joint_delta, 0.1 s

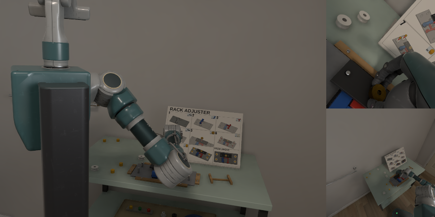R joints -42 26 49 114 43 -59 6, 245 -523 904, 0 1 -100, 85 -52 0, 20, tips 17 25 124, 24 59 125, 7 61 125, -10 41 56, -22 41 51. Torso joints 814. Base. Camera -828 109 1478, 85 -47 -23, -47 -88 7

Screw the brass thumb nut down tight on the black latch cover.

R612423477546234363751485t498519495i498490497m499490496r500501499l500500500 B500500500
